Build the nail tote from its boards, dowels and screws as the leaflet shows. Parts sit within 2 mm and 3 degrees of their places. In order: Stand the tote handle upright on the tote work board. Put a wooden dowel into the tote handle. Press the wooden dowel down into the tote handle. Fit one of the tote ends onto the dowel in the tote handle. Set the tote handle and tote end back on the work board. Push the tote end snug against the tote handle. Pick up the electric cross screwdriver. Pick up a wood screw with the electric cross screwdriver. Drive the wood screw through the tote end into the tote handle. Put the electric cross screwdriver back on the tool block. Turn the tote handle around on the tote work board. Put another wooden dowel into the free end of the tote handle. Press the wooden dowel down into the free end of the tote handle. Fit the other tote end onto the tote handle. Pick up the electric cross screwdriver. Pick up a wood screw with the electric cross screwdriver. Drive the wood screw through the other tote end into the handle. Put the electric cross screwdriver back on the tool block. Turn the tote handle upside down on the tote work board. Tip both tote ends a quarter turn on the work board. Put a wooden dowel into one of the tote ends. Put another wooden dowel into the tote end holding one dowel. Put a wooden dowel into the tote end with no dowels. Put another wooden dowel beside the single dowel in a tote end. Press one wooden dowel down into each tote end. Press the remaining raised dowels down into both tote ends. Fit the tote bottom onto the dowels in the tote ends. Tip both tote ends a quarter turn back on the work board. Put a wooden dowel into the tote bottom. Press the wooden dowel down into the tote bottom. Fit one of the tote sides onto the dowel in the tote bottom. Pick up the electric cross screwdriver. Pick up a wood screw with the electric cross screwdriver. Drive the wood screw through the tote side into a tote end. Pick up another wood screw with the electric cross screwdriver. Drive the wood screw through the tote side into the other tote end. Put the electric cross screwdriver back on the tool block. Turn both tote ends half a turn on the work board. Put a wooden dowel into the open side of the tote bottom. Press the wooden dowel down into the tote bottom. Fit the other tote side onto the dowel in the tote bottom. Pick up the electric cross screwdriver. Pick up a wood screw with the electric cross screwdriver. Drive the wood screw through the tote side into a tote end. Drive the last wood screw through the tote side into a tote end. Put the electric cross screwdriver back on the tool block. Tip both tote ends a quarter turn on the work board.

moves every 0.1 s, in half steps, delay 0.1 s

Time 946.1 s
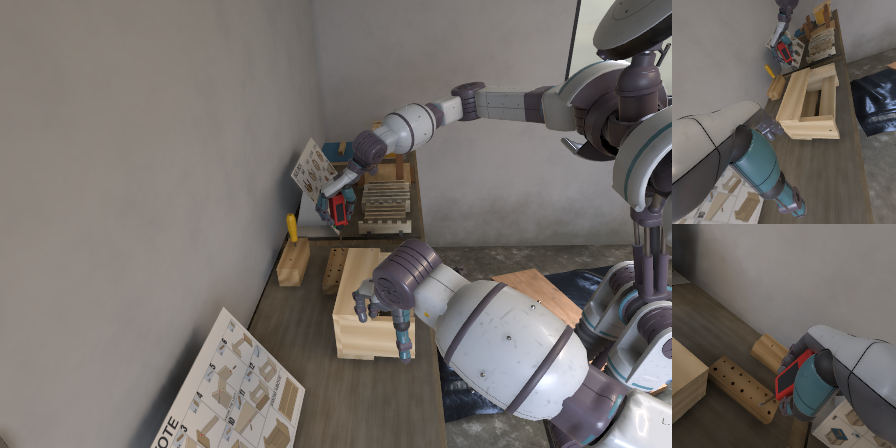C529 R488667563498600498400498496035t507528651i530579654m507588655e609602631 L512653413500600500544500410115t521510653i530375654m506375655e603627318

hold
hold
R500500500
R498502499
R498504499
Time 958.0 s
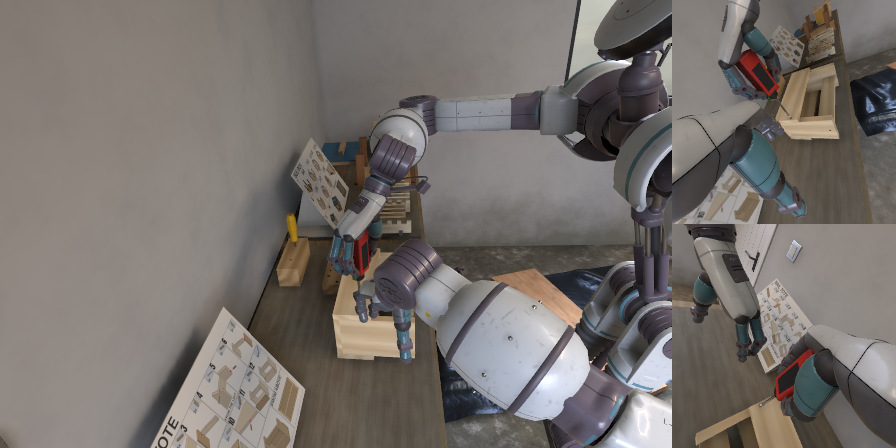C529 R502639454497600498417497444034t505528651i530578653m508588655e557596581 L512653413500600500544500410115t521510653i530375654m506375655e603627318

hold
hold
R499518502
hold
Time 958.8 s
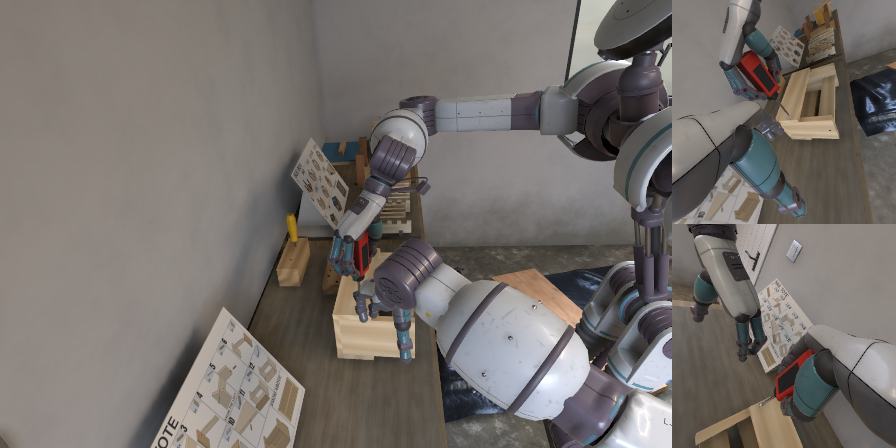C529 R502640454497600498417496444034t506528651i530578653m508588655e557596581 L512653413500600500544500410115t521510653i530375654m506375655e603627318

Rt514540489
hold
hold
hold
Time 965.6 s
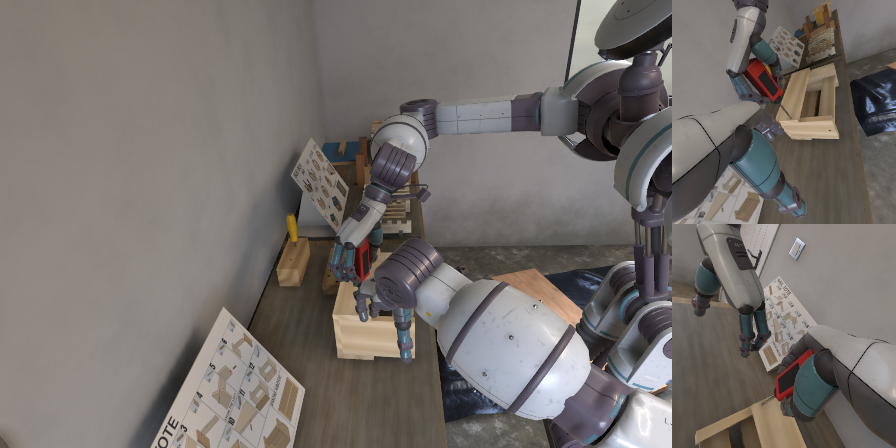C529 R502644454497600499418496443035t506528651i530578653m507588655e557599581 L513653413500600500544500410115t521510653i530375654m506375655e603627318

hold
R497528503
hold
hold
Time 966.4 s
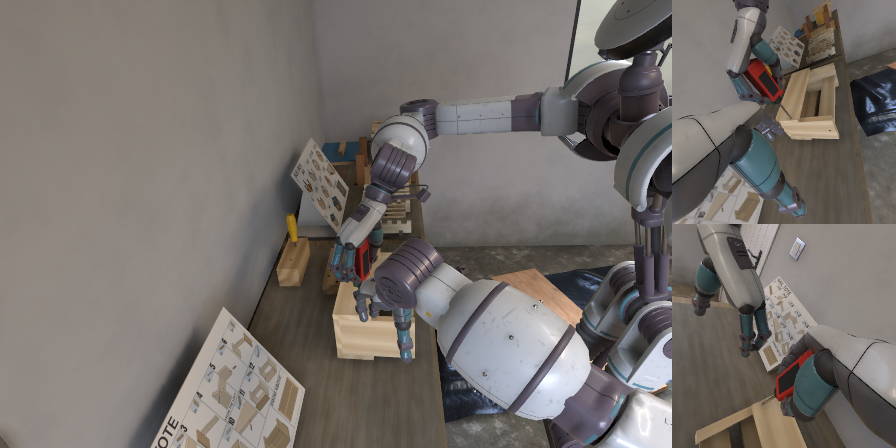C529 R502644454496600499418496443035t506528651i530578653m507588655e557599581 L513652413500600500544500410115t521510653i530375654m506375655e603627318

hold
R497530503
hold
hold
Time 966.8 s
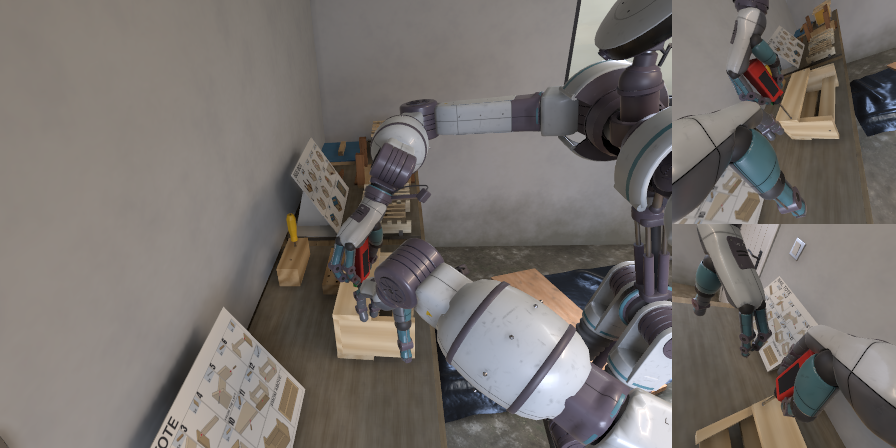C529 R502644454497600499418496443034t505528651i530578653m507588655e557599581 L513652413500600500544500410115t521510653i530375654m506375655e603627318

hold
hold
hold
R496528502
hold
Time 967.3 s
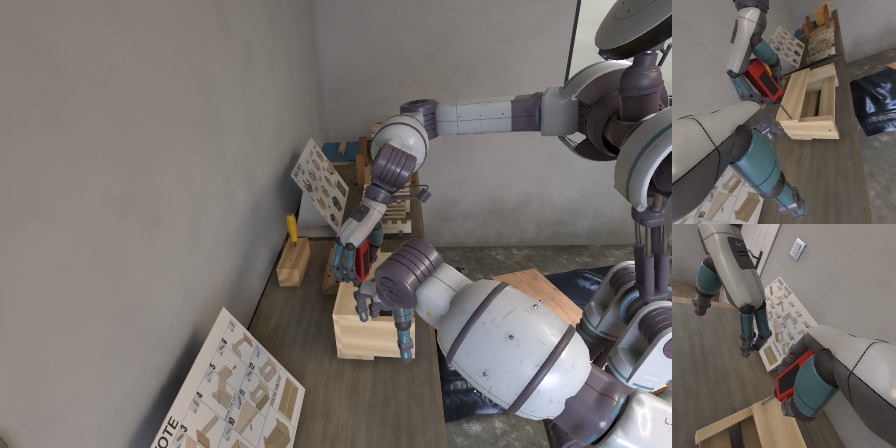C529 R502644454496600498418496443034t504528651i530577653m507588655e557599581 L513653413500600500544500410115t521510653i530375654m506375655e603627318

hold
hold
hold
hold
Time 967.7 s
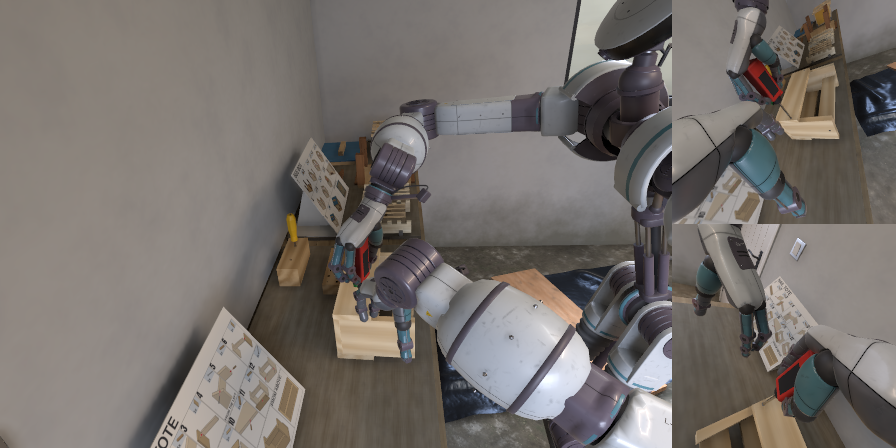C529 R502644454497600499418496443034t504528651i530577653m507588655e557599581 L513652413500600500544500410115t521510653i530375654m506375655e603627318

hold
hold
R497524503
R497518503
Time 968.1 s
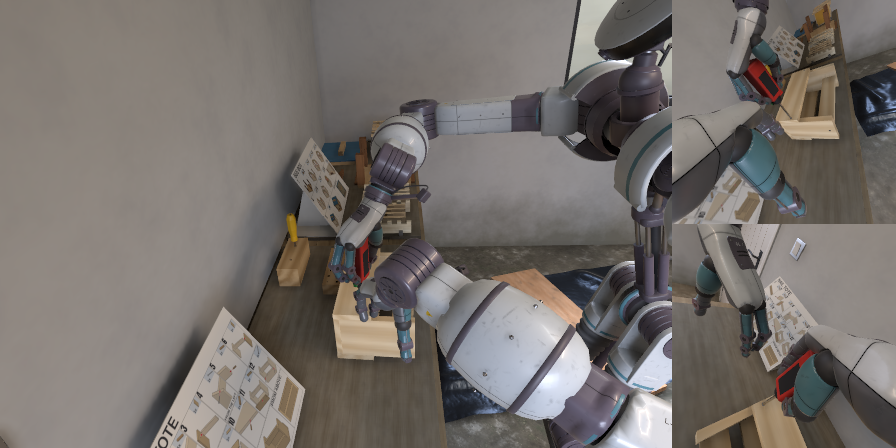C529 R502644454497600499418496443034t504528651i530577653m507588655e557599581 L513652413500600500544500410115t521510653i530375654m506375655e603627318

R497512503
R497502503
R497486503
R499472502
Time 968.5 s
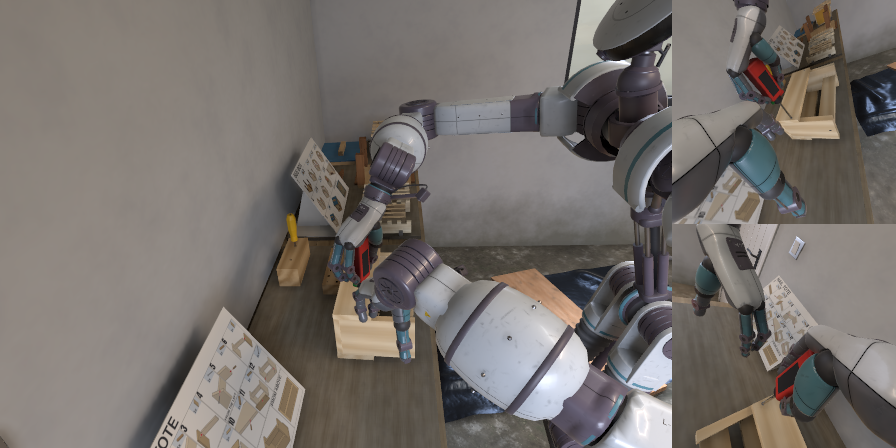C529 R502644455497600499418497444035t508528652i530579654m506588655e557599581 L512653413500600500544500410115t521510653i530375654m506375655e603627318

R501464498t513542487i499477491m500484494
R503468500t508542486m501485494
R501482498
hold
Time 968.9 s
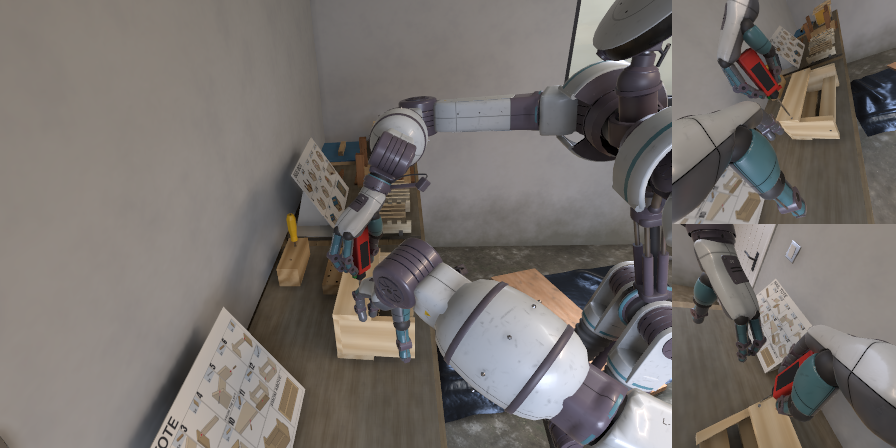C529 R502638455497600498417497444036t513527652i529580654m506586655e557596581 L512652413500600500544500410115t521510653i530375654m506375655e603627318

Rt507542486
R499502502
Rt506542486
hold
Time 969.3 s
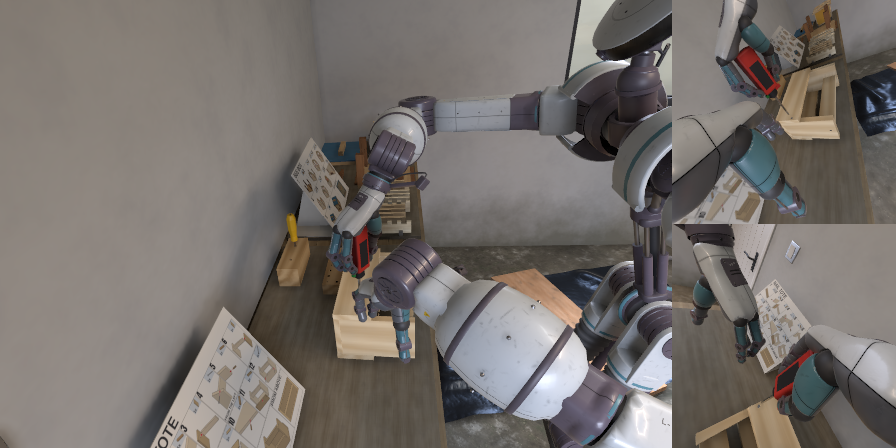C529 R502637455497600498417497445035t511527652i529580654m506587655e557596581 L512653413500600500544500410115t521510653i530375654m506375655e603627318

Rt506541487
R502504501
hold
hold
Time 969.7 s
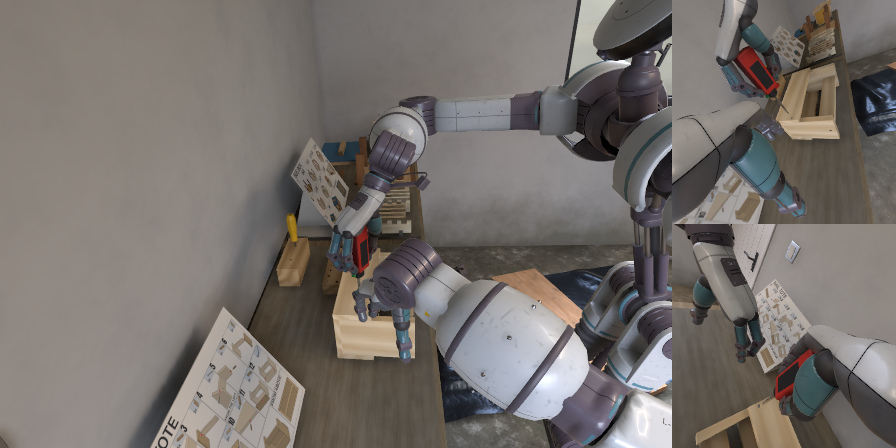C529 R502637455497600498417497445035t508528651i529580654m506588655e557596581 L512652413500600500544500410115t521510653i530375654m506375655e603627318

hold
R497492503
R494484511500502500500t507540487
R481476531500510500500e507480516
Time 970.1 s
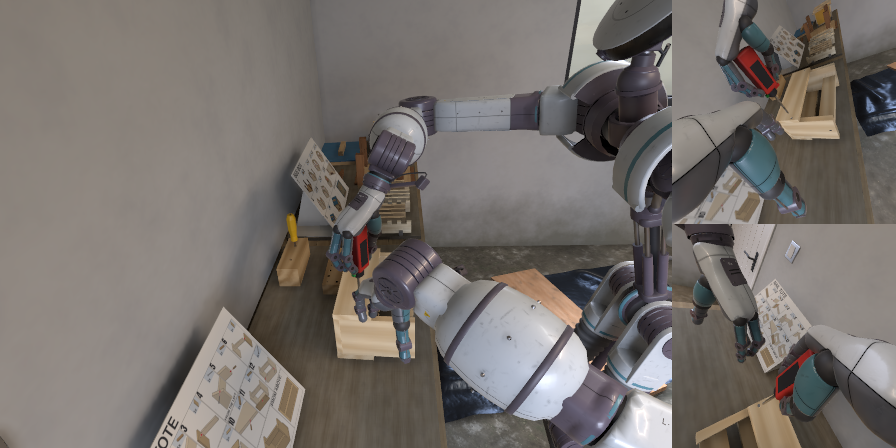C529 R502637455497600498417497445035t508528651i529580654m506588655e557596581 L512653413500600500544500410115t521510653i530375654m506375655e603627318

R469476552500516500500e514480527
R454482576500522500500e520484536
R447496588500526500500e523496542
R441510596501528498500e526502541
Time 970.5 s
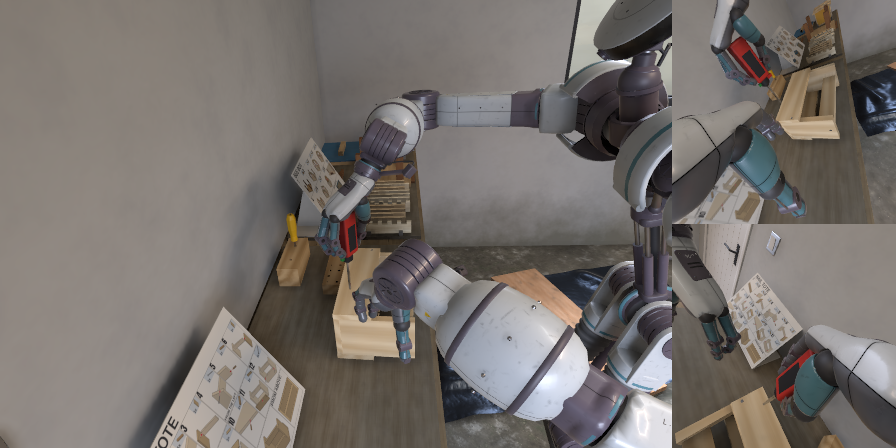C529 R495633467497600499411497455035t505529651i529579654m507588655e559592586 L512653413500600500544500410115t521510653i530375654m506375655e603627318

R441516596500528500500e526506538
R440522593502530501500e524506534
R442530594502530501500e522512530
R442528594502530501500e520510526
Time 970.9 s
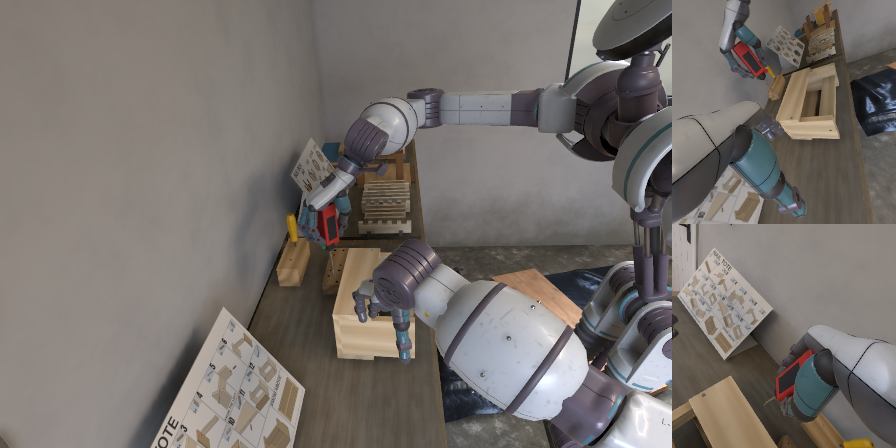C529 R483637486497600499404497474035t505529651i529579654m507588655e565594594 L512653413500600500544500410115t521510653i530375654m506375655e603627318

R441524596502528501500e520508523
R442528594501528498500e516510518
R442526594502530501500e515508517
R443526593502530501500e513508513
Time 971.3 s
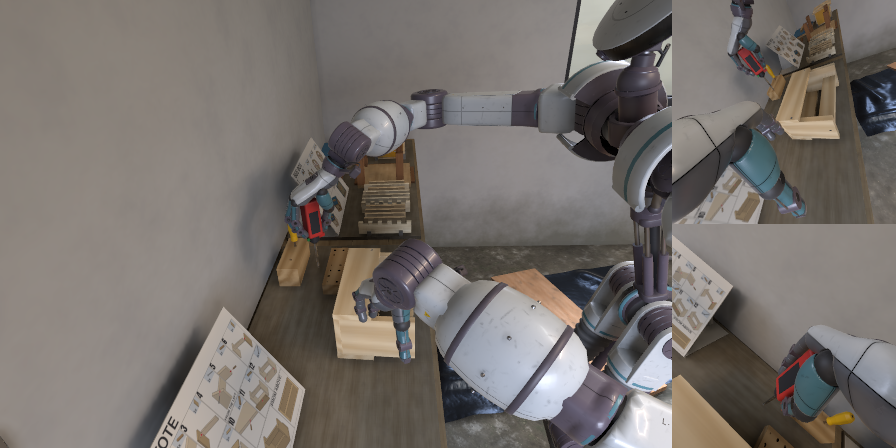C529 R471642505498600499400498493034t505529651i529579654m507588655e569596599 L512653413500600500544500410115t521510653i530375654m506375655e603627318

R443530593502530501500e510510510
R439526595502528501500t509539488m500482493e506508505
R442526594502528501500e503508503
R442526594502530501500e500508500
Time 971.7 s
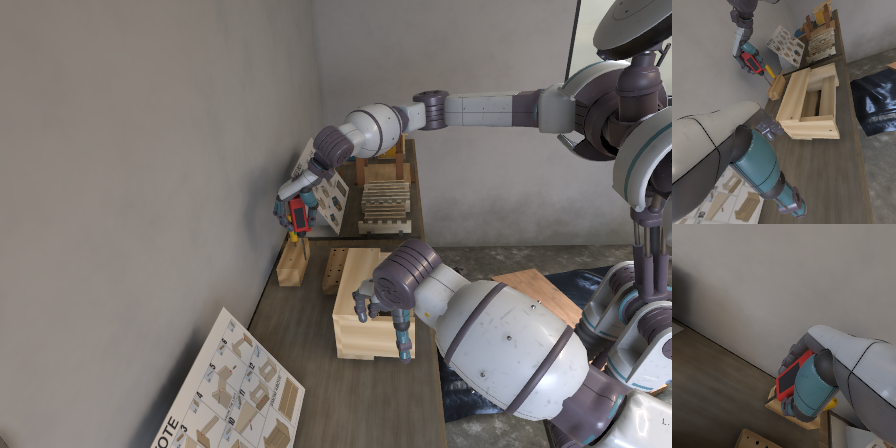C529 R460648524498600500401498513034t505529651i529579654m507588655e571598601 L512653413500600500544500410115t521510653i530375654m506375655e603627318

R443528593502530501500e497508495
R445530587502528501500e495510491
R450530578502524501500e493510489
R464536558502518501500e493514489
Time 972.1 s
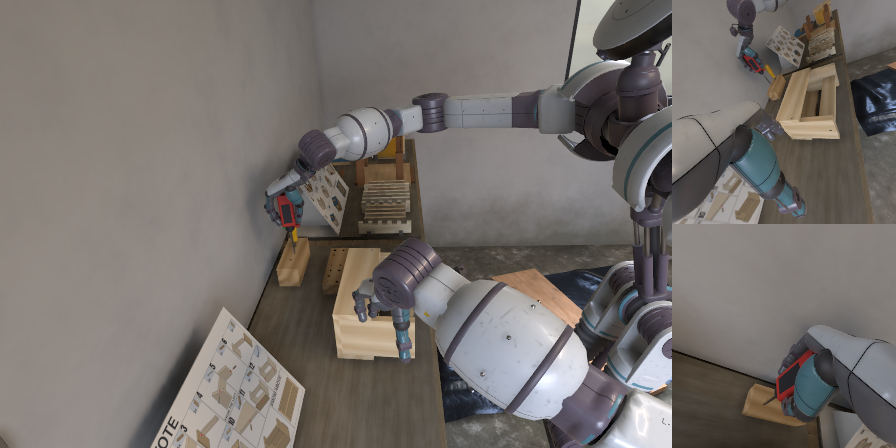C529 R448653543498600500406498533034t504529651i529579654m506588655e570599601 L512653413500600500544500410115t521510653i530375654m506375655e603627318

R477540538502512501500e495516491
R490530515
R497522503
hold
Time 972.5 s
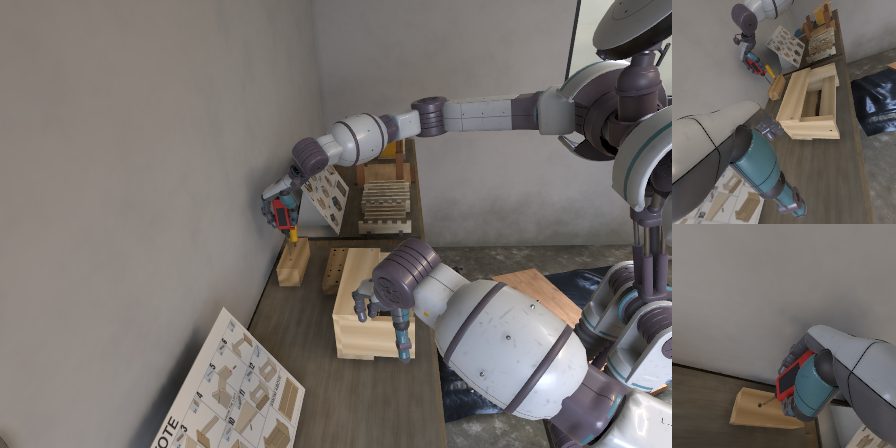C529 R444660550498600501408498540034t504529651i529579654m506588655e570602599 L512653413500600500544500410115t521510653i530375654m506375655e603627318

R501504498
hold
hold
hold
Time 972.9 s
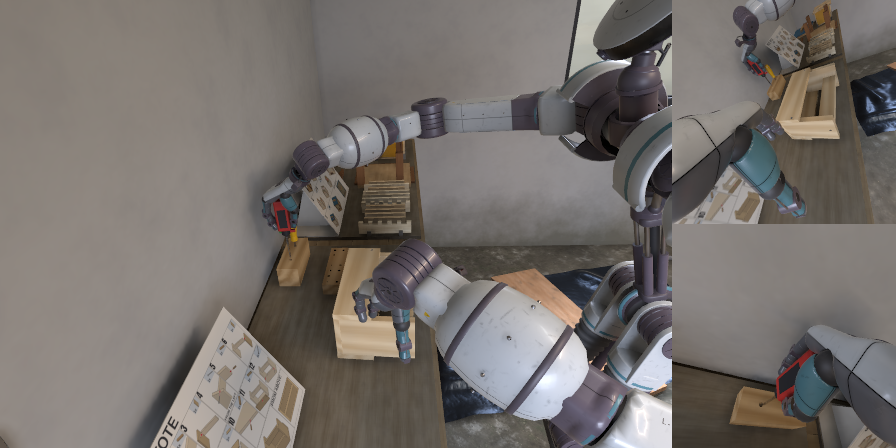C529 R444662550497600501408497540034t504529651i529579654m506588655e570603599 L512653413500600500544500410115t521510653i530375654m506375655e603627318

hold
hold
R500494500
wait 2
R501498498
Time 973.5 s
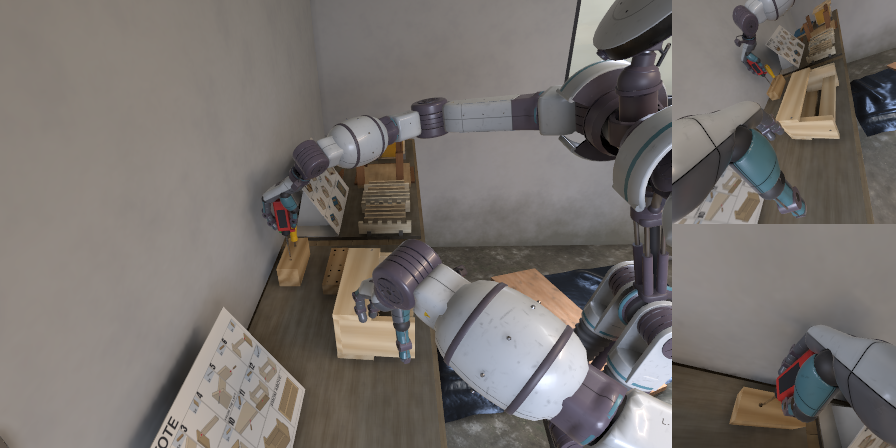C529 R444661550497600501408497540034t504529651i529579654m506588655e570603599 L512653413500600500544500410115t521510653i530375654m506375655e603627318

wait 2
R498502499
R498506499
R496510499
R497508500
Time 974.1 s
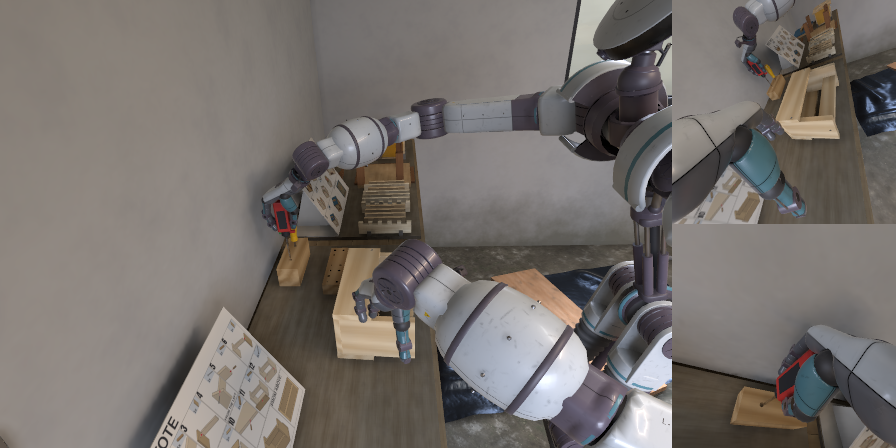C529 R444662549497600501408497540034t504529651i529579654m506588655e569603599 L512653413500600500544500410115t521510653i530375654m506375655e603627318

R498506499
R501506498
hold
hold
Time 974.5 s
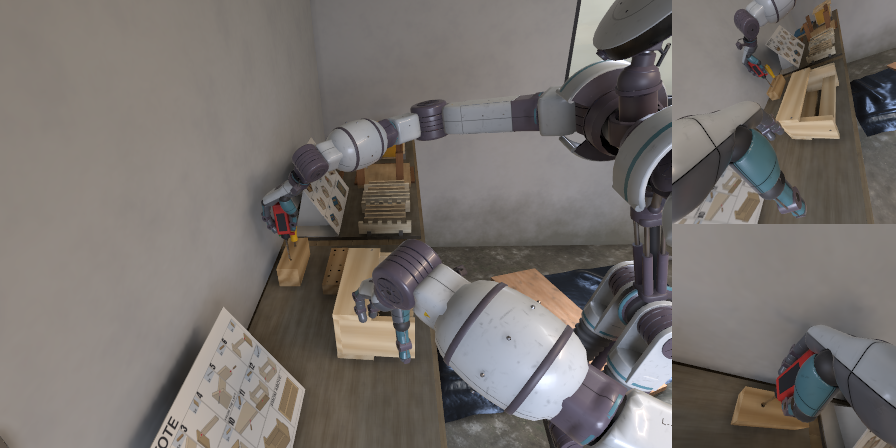C529 R443664549497600501408497540034t504529651i529579654m506588655e569604598 L512653413500600500544500410115t521510653i530375654m506375655e603627318

Rt508539488i501478491m500482494
hold
hold
hold
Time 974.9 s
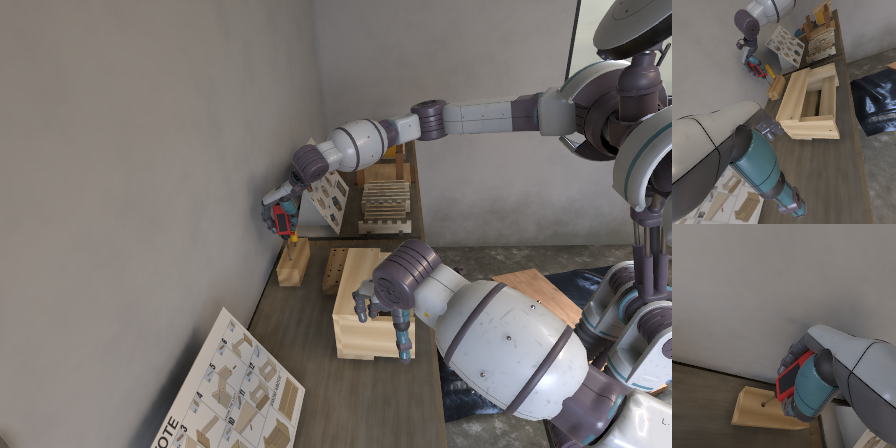C529 R443664549497600501408497540034t504529650i531578653m507589655e569605598 L512653413500600500544500410115t521510653i530375654m506375655e603627318

R500500500
hold
R500502500
R500502500t510538489i498480493
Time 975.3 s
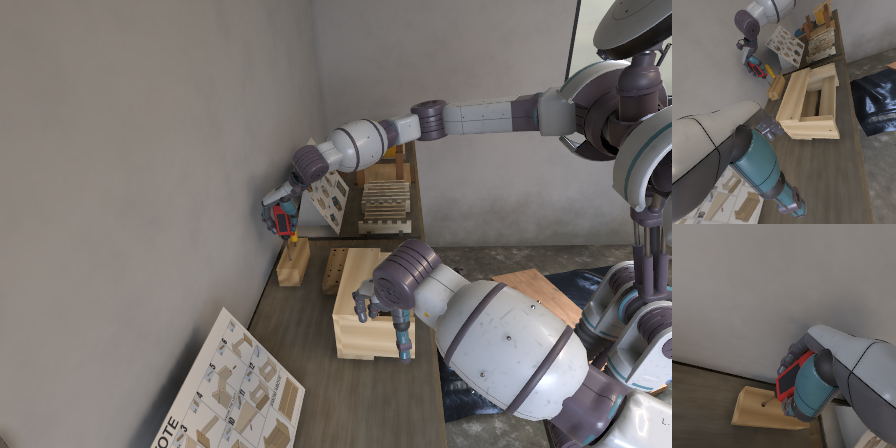C529 R443665549497600501408497540034t503529650i531578653m507589655e569605598 L512653413500600500544500410115t521510653i530375654m506375655e603627318

hold
R502502501
Ri500479492
R502502501
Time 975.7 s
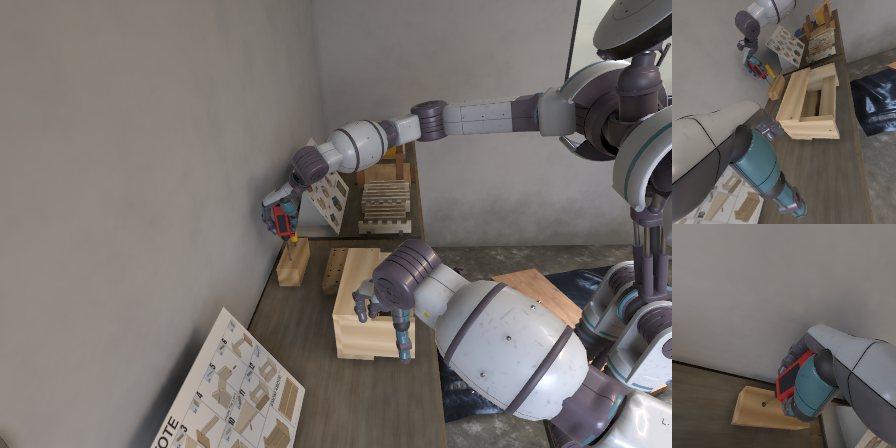C529 R443665549497600501408497540034t504529650i530578654m507588655e569605598 L512653413500600500544500410115t521510653i530375654m506375655e603627318

R501502498
hold
hold
R500502500
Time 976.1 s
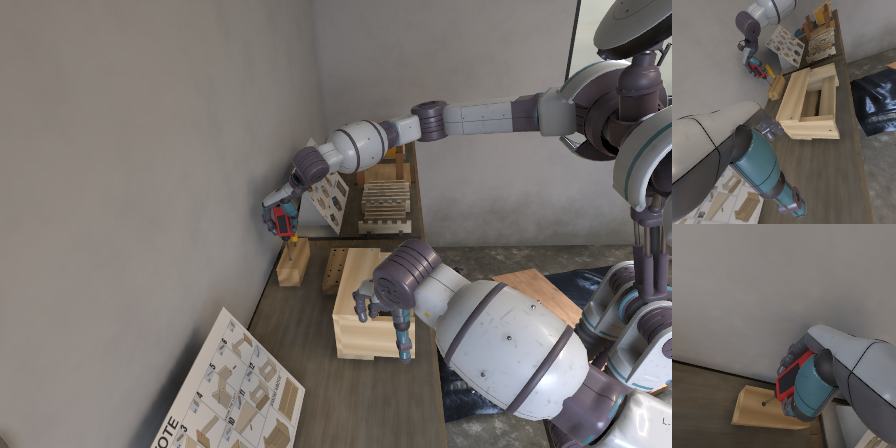C529 R444666549497600501408497540034t504529651i531577654m507588655e569605598 L512653413500600500544500410115t521510653i530375654m506375655e603627318

hold
Rt511539489
hold
hold
R499500502
hold
R499498502
R499498502
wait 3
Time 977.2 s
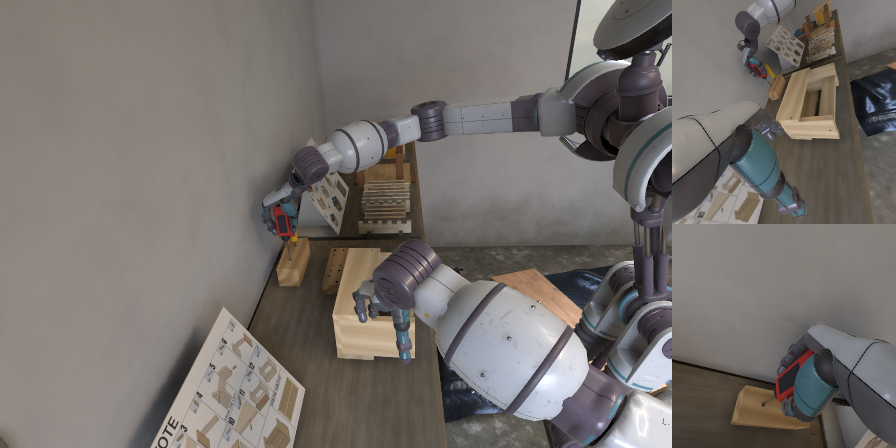C529 R443666550498600501408497540034t504528651i531577654m507588655e569605598 L512653413500600500544500410115t521510653i530375654m506375655e603627318

hold
hold
hold
R500500500
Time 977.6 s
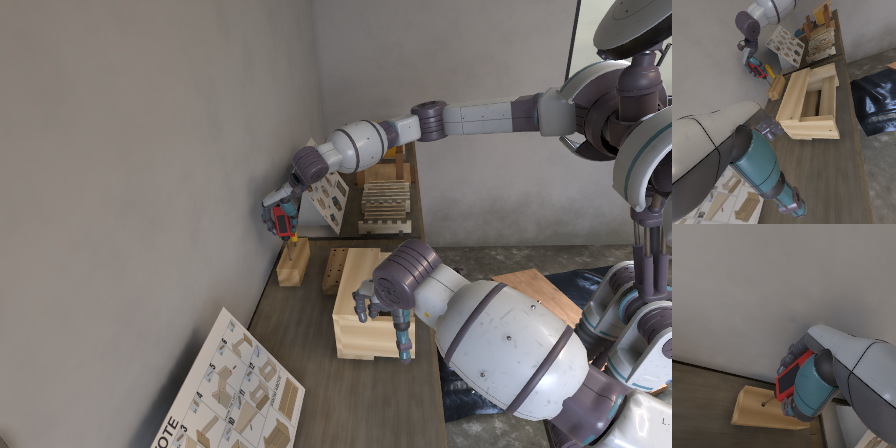C529 R443666550498600501408497540034t504528651i531577654m507588655e569605598 L512653413500600500544500410115t521510653i530375654m506375655e603627318

hold
hold
R500502500
hold
Rt512539489
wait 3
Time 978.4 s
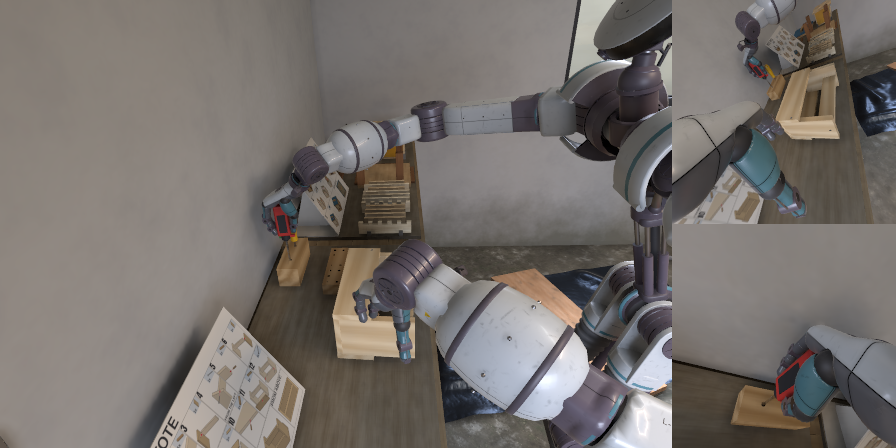C529 R443666550497600501408497540034t505528651i531578654m507588655e569605598 L512653413500600500544500410115t521510653i530375654m506375655e603627318

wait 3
R500498500
R500496500
R501496498
hold
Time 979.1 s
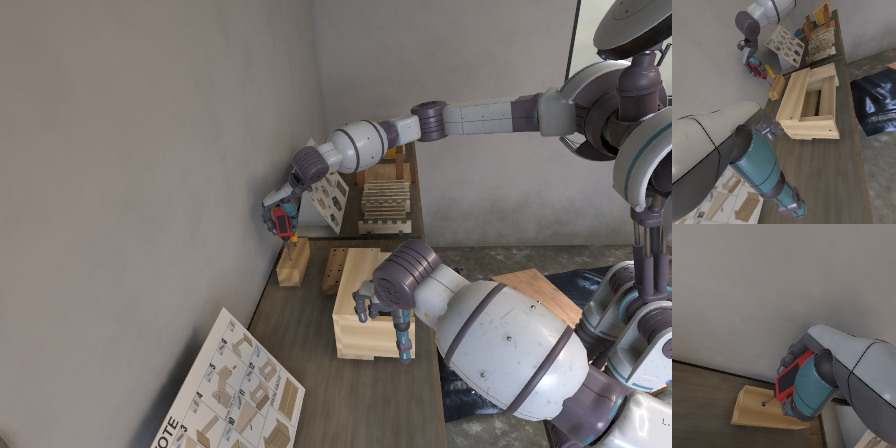C529 R443666550498600501408497540034t505528651i531578654m507588655e569605598 L512653413500600500544500410115t521510653i530375654m506375655e603627318

R503496497
hold
R501496498
hold
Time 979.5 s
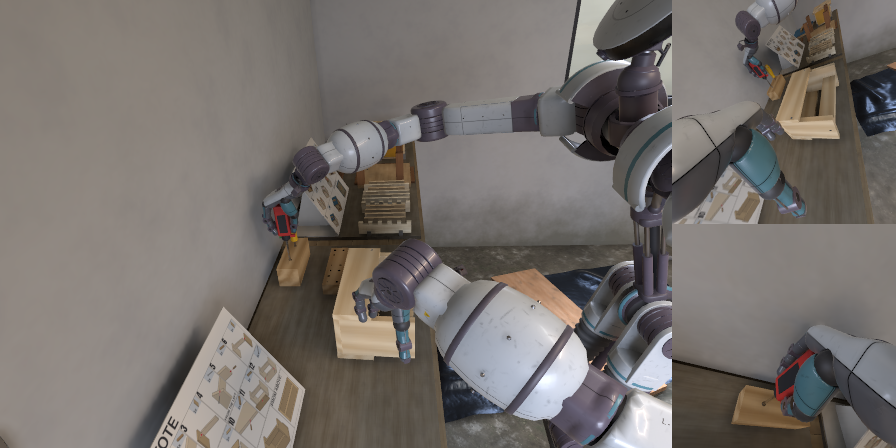C529 R444665549497600501408497540034t506528651i532578654m507588655e569605598 L512653413500600500544500410115t521510653i530375654m506375655e603627318

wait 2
R500500500
R500502500
R500504500
hold
R501502498
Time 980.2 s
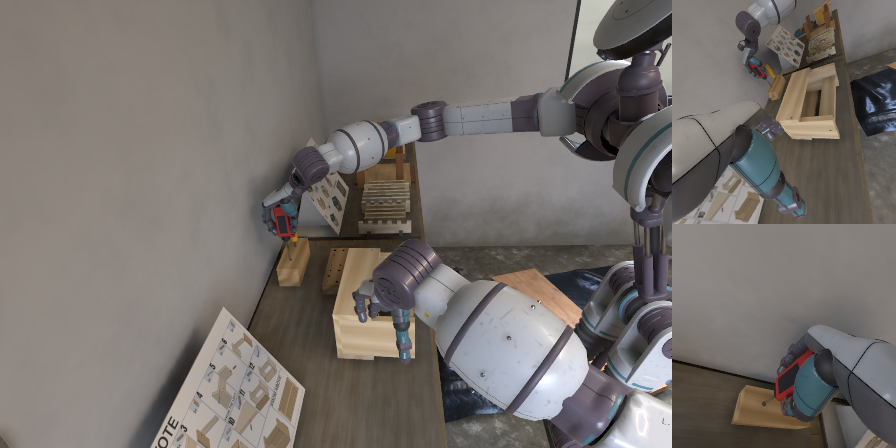C529 R444666549497600501408497540034t506528651i532578654m507588655e569606598 L512653413500600500544500410115t521510653i530375654m506375655e603627318

R501502498
R501504498
R500502500
R500502500
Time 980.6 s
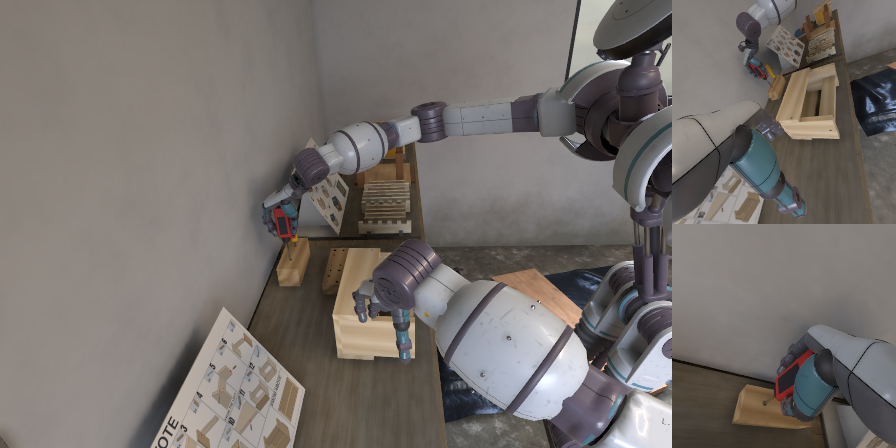C529 R444667549497600501408497540034t506528651i532578654m507588655e569606598 L512653413500600500544500410115t521510653i530375654m506375655e603627318

hold
hold
hold
R502510501
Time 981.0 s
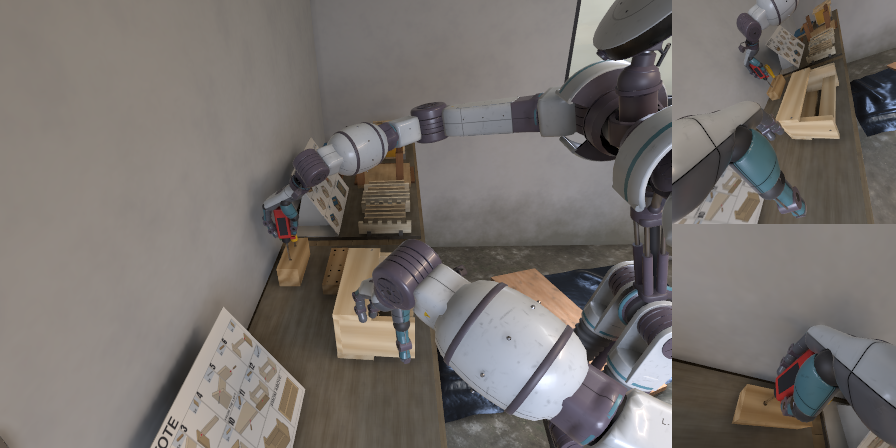C529 R444667549497600501408497540034t506528651i532578654m507588655e569606598 L512653413500600500544500410115t521510653i530375654m506375655e603627318

R502522501
R502536501
R500536500
R501534498
